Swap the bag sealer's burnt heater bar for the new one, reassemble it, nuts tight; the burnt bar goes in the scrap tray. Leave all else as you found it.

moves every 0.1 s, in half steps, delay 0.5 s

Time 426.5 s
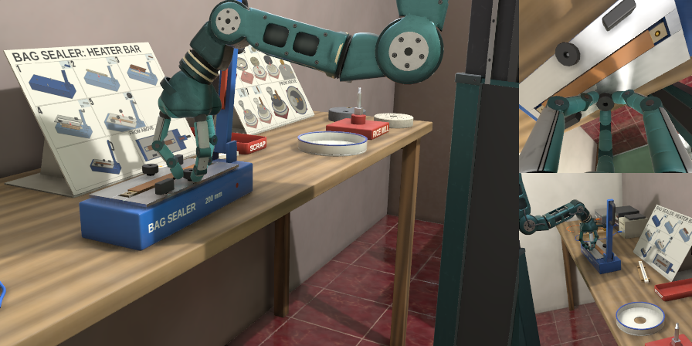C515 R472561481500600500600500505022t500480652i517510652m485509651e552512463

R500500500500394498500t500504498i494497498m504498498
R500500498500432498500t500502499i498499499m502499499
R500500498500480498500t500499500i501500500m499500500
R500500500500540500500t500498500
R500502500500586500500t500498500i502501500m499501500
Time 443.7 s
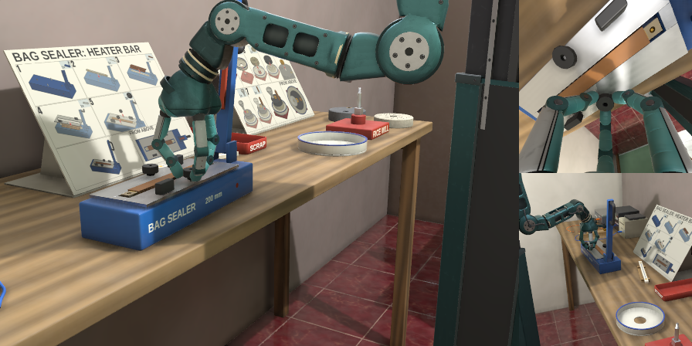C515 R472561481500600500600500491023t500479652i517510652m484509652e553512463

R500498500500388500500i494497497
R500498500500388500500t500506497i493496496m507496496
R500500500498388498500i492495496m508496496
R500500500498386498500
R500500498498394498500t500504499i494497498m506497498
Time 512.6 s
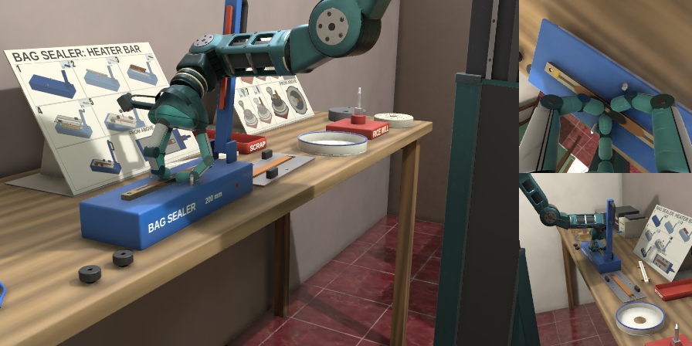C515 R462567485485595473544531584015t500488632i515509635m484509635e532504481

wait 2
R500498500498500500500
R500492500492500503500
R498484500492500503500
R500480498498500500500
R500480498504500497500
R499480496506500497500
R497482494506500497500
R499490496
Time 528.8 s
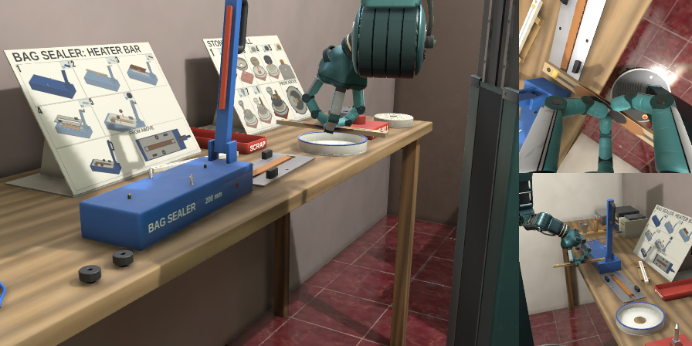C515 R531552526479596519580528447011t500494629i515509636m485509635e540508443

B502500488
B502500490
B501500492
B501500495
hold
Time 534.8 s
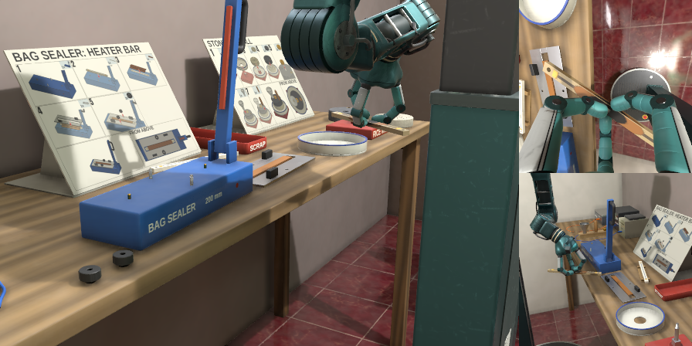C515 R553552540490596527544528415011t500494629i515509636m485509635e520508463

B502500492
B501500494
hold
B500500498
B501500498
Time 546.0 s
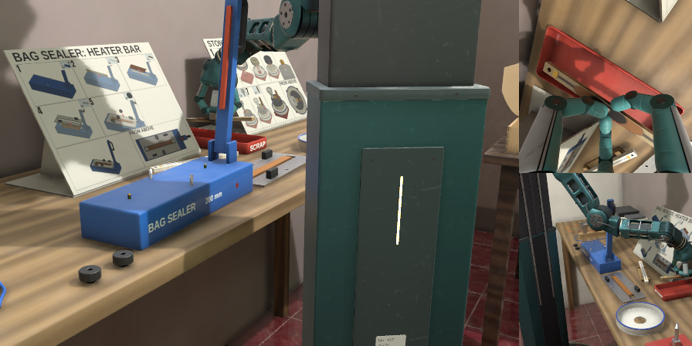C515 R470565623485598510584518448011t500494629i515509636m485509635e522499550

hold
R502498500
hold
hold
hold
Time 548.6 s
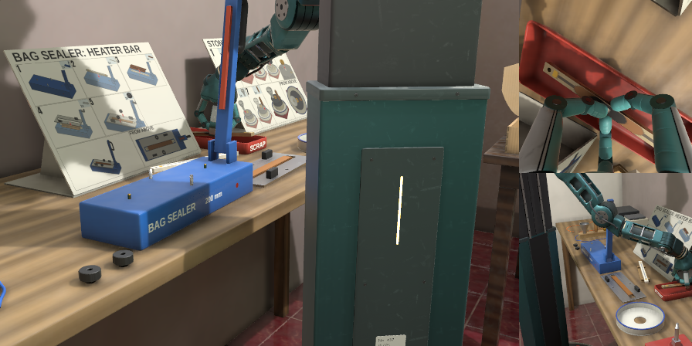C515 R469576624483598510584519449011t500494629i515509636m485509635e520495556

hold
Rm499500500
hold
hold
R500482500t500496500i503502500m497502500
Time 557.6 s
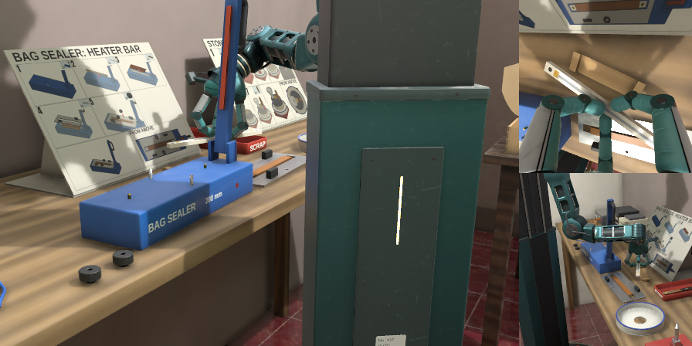C515 R477565563476596485580528553014t500490631i515509635m484509636e535511523

R588482505498534500500
R588482505498532500500
R586482508500532500500
R578484507500528500500
R566488505500524500500
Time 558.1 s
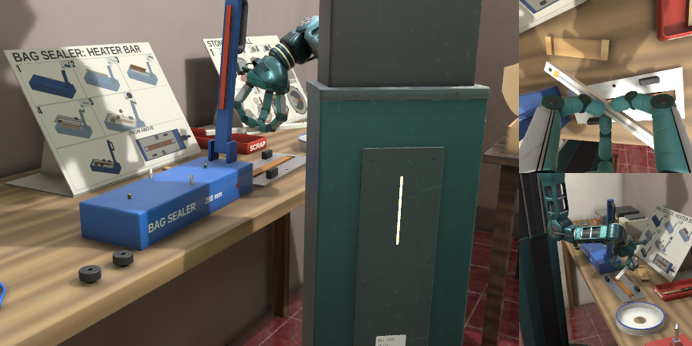C515 R499560565473596492592528527014t500490631i515509635m484509636e542512509

R541494501500514500500
R514498502
hold
hold
R500500500
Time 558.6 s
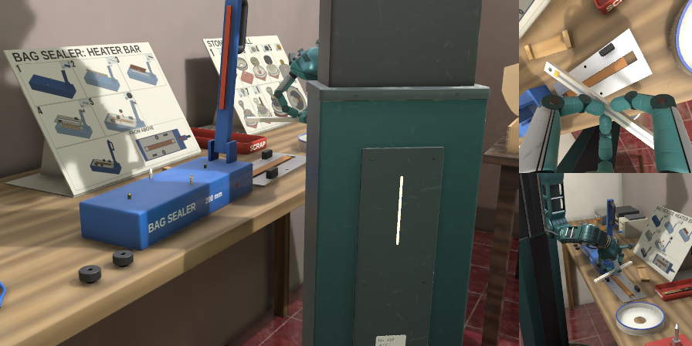C515 R521555567470595500595530498014t500490631i515509635m484509636e541512502

hold
B499500500
B497500501
B495500501
B494500502
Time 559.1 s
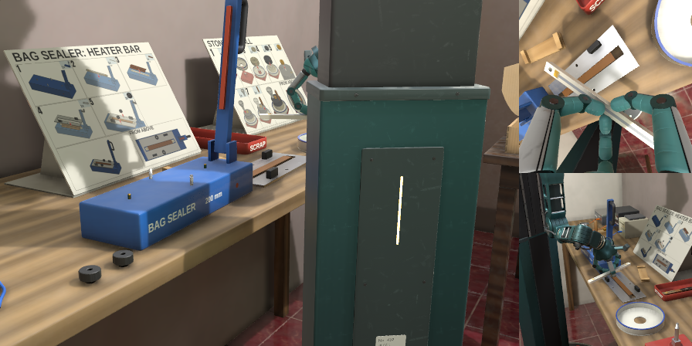C515 R526554567470595502595530493014t500490631i515509635m484509636e540512502

B493500502
B492500503
B491500503
B490500503
B489500503
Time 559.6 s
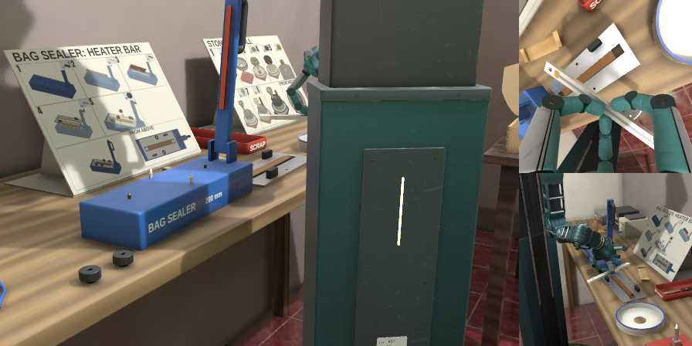C515 R527554566470595502595530493014t500490631i515509635m484509636e540512501

B489500504
B490500504
B490500503
B491500502
B491500502
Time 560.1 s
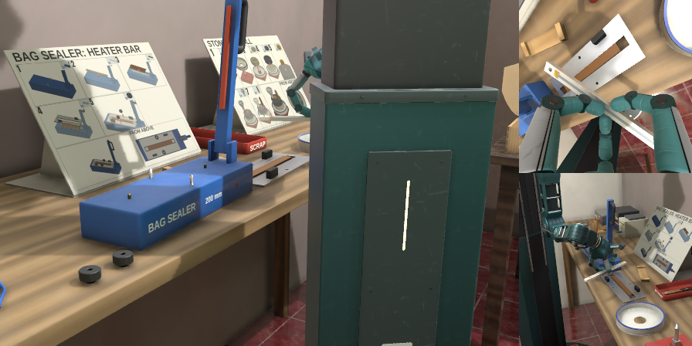C515 R526554561470595502595530494014t500490631i515509635m484509636e540512497

B493500502
B494500502
B495500501
hold
B499500500
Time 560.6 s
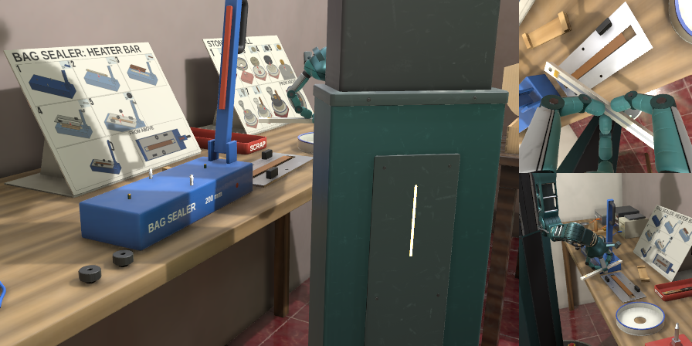C515 R526554555470595502595530495014t500490631i515509635m484509636e541512491

hold
B498500501
B496500501
B494500502
B493500502
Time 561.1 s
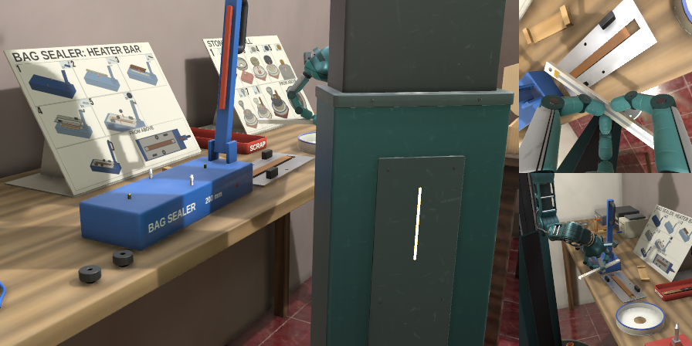C515 R526554553470595501595530495014t500490631i515509635m484509636e541512488

B492500502
B491500503
B490500503
B490500503
B490500503
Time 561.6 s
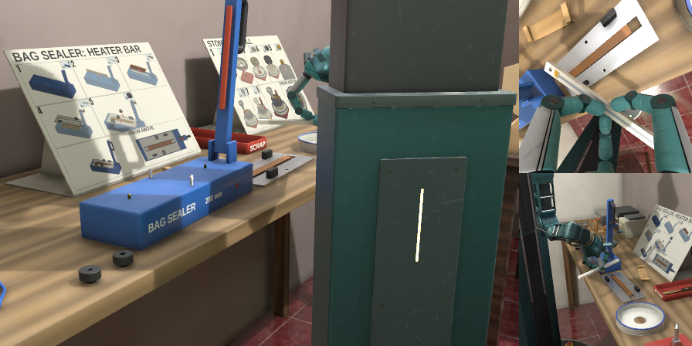C515 R526554551470595501595530495014t500490631i515509635m484509636e541512487

B490500503
B490500503
B490500503
B491500503
B493500502
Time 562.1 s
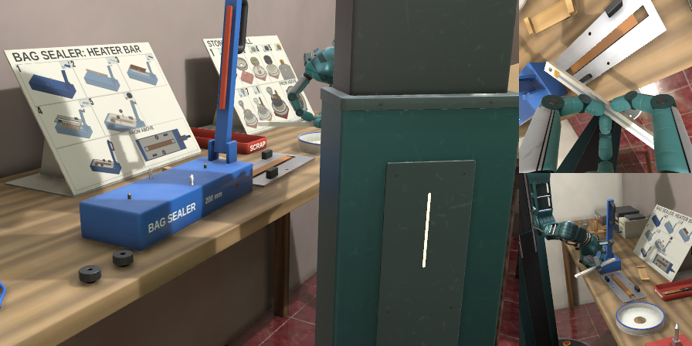C515 R526554546470595501595530496014t500490631i515509635m484509636e542512482

B494500502
B495500501
hold
hold
B499500500
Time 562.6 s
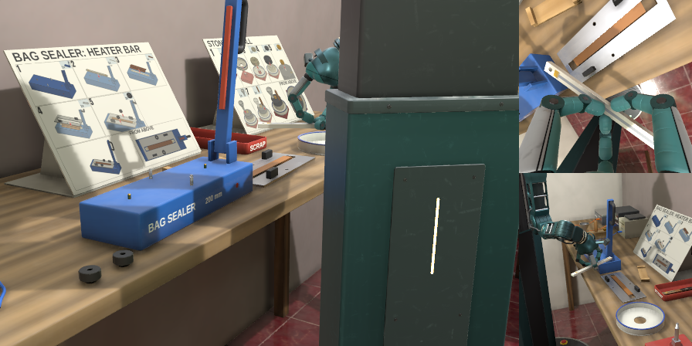C515 R526554540470595501595530498014t500490631i515509635m484509636e542512477

B497500501
B496500501
B495500502
B493500502
B492500502
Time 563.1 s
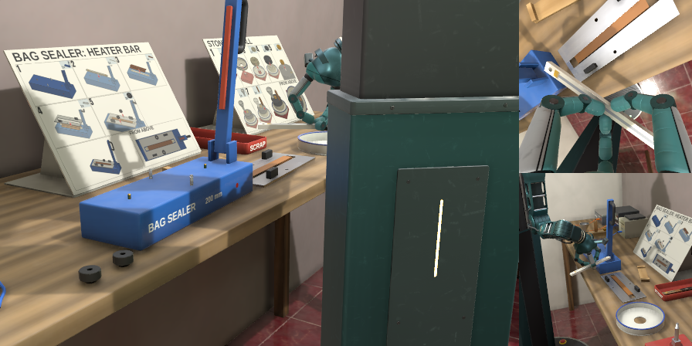C515 R526554539470595501595530498014t500490631i515509635m484509636e543512475

B491500503
B490500503
B489500503
B489500503
B490500503
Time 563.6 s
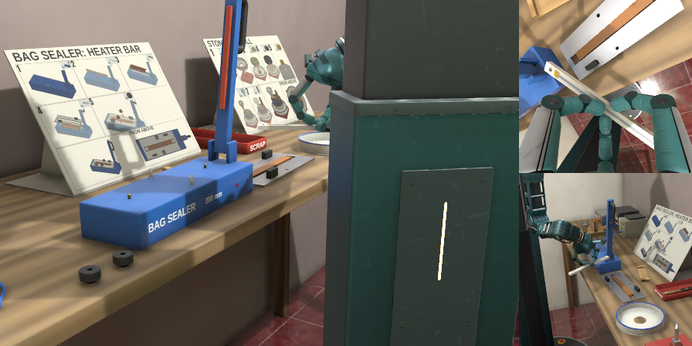C515 R526554536470595500595530498014t500490631i515509635m484509636e543512473

B490500503
B491500503
B492500503
B493500502
B494500502
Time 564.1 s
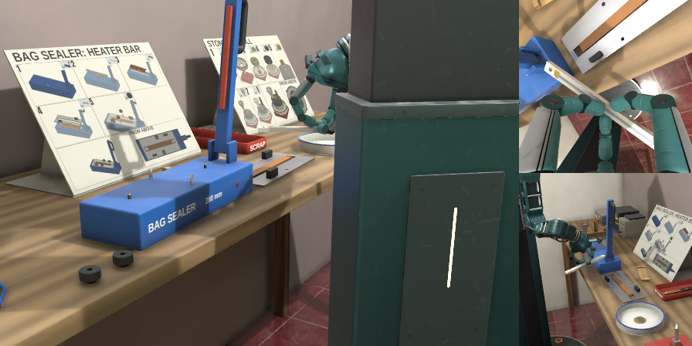C515 R526554530470595500595530499014t500490631i515509635m484509636e544512468

B495500501
hold
hold
B499500500
B497500501
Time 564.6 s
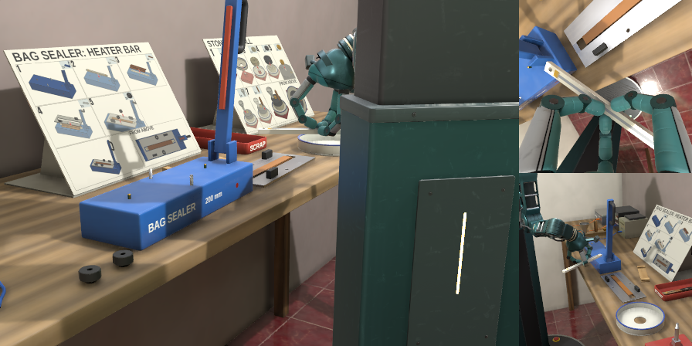C515 R526554526470595500595530500014t500490631i515509635m484509636e544512463

B494500502
B492500502
B491500502
B491500503
B490500503
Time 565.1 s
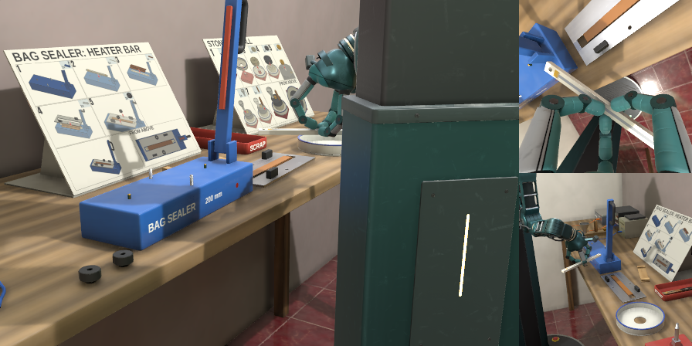C515 R526554525470595500595530500014t500490631i515509635m484509636e545512461

B490500503
B491500503
B492500503
B494500502
B496500501
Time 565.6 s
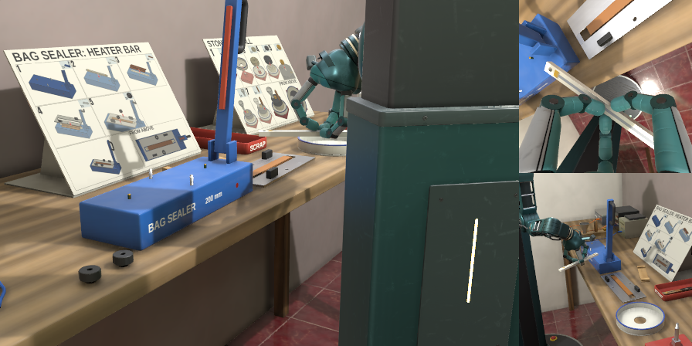C515 R526554520470595500595530501014t500490631i515509635m484509636e545512458

hold
hold
hold
hold
R490500491500494500500
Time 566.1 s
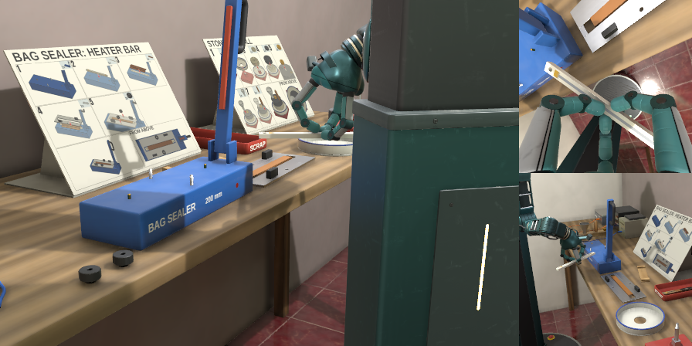C515 R526554516470595499595530502014t500490631i515509635m484509636e546512453

R476500480502484498500
R454500469501476496500
R437500462501468496500
R424500458501464496500
R419500455501464496500
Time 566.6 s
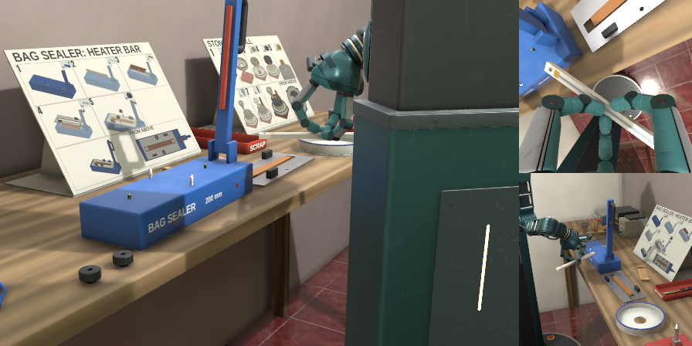C515 R526554516470595499595530502014t500490631i515509635m484509636e546512453

R413498452503464495500
R411498452504462497500
R409500452502462498500
R409500454500462498500
R410500456498462500500
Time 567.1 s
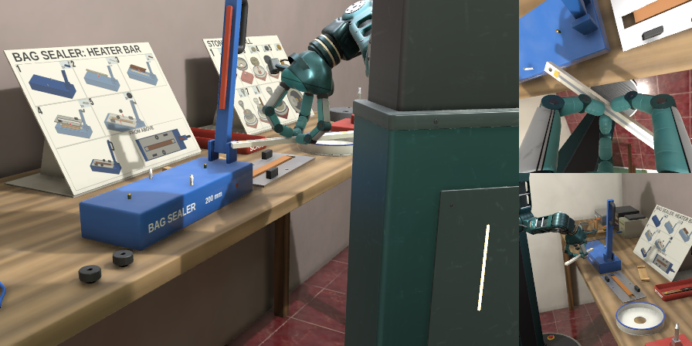C515 R511554506475597493593526527014t500490631i515509635m484509636e548512450

R410502460498462502500
R415504466496464503500
R420504471495464505500
R426506480493464505500
R433512487491464506500
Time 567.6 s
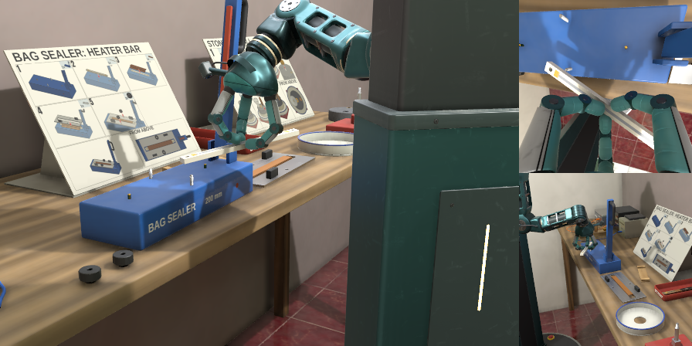C515 R488555494483598488579521558014t500490631i515509635m484509636e550512456

R449520496491470506500
R466526502493480505500
R485518505496490503500
R496506503
hold
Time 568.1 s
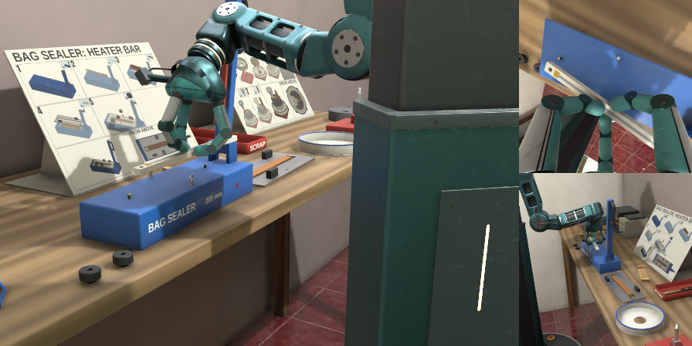C515 R468556486486597479555525580014t500490631i515509635m484509636e537511469

hold
hold
hold
hold
hold
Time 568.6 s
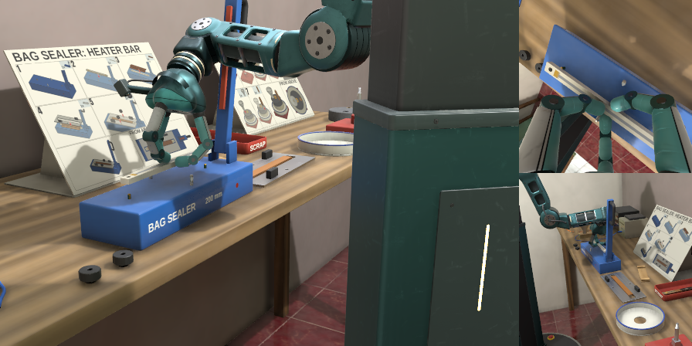C515 R461561486488596473544530585014t500490631i515509635m484509636e528509475

hold
R500500498
hold
R500500498
hold
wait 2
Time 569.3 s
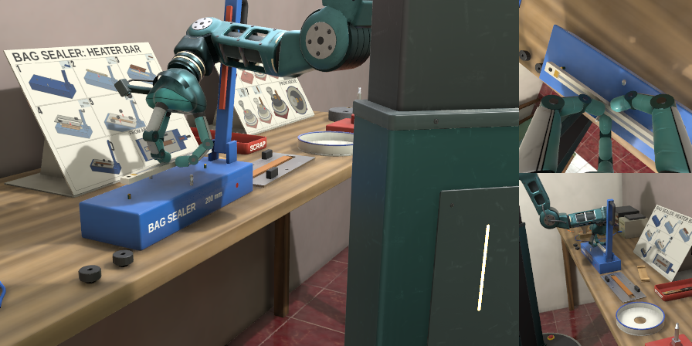C515 R462561486487596473544530585014t500490631i515509635m484509636e528509475

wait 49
R500500500
R502508500498500500500
R502516498
R500520498
R500518498
R500514500
R500512500
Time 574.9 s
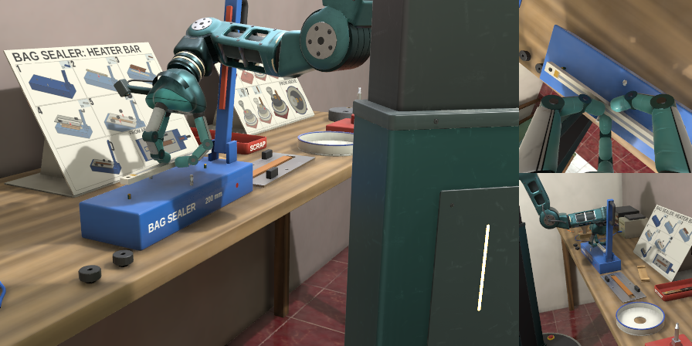C515 R461561486487596473544530585014t500490631i515509635m484509636e528509475

R500510500
R502510500
hold
R500502500
hold
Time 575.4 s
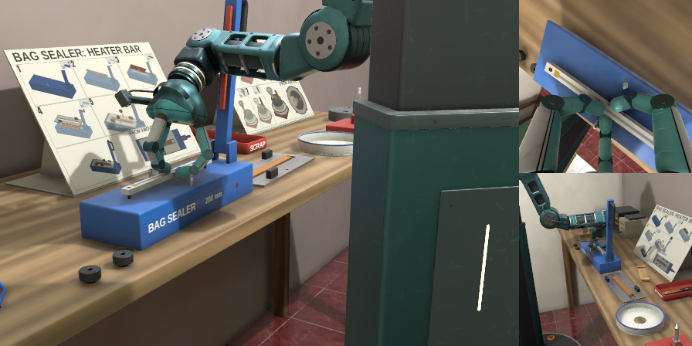C515 R461565485487595472544530585014t500490631i515509635m484509636e528509475

hold
hold
hold
hold
hold
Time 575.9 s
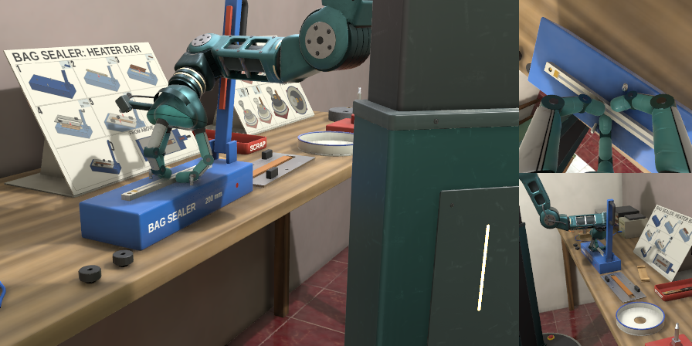C515 R462567485487595472544530585014t500490631i515509635m484509636e528509475

hold
Rt500499500i490494493m511494492
Rt500495502i495497497m506496496
Rt500491504i501500500m500500499
Rt500491505i503501502m498501501
hold
Rm498501501
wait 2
R500482500t500493500i506504500m496502500
R506464501500502498500t500491500i508505500m495503500
R530456499506510497500t500494500i505503500
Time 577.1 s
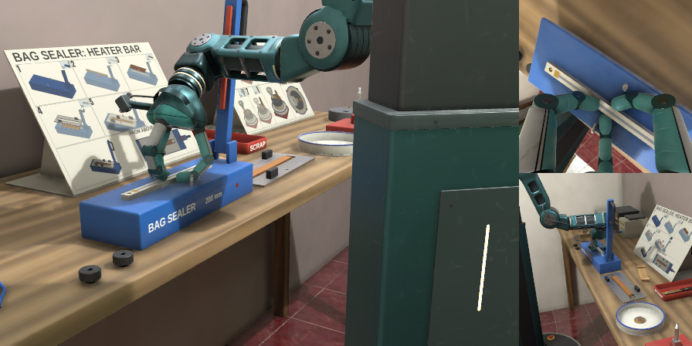C515 R461567485487595473544530585021t500481635i516509636m483510636e528509475

R559460498511520494500t500499500
R585476508513524494500
R597494522513526496500
R599508534512524496500
R596516543509522494500
R592522551507522495500
